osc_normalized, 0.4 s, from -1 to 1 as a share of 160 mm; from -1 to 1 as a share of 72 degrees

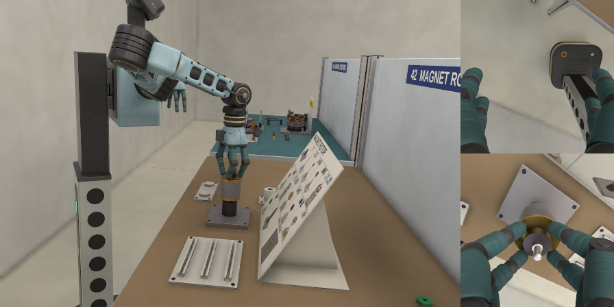R 229 -449 996, -1 0 -100, 6 -100 0, 22, tips 19 -19 131, 19 19 131, -19 19 131, -19 -19 131. L 309 350 1076, 0 0 -100, 0 -100 0, 112, tips 19 66 131, 19 -66 131, -19 -66 131, -19 66 131. Base. Camera -249 -1453 1314, 41 88 -23, 91 -41 5

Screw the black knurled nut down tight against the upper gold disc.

[-0.002, 0.001, -0.004, 0.000, 0.000, 0.625, 0.61, 0.000, 0.000, 0.000, 0.000, 0.000, 0.000, 0.000, 0.000, 0.000, 0.000, 0.000, 0.000, 0.000, 0.000, 0.000, 0.000, 0.000, 0.000, -1.00, 0.000, 0.000, 0.000, 0.000, 0.000, 0.000, 0.000, 0.000, 0.000, 0.000, 0.000, 0.000, 0.000, 0.000, 0.000]
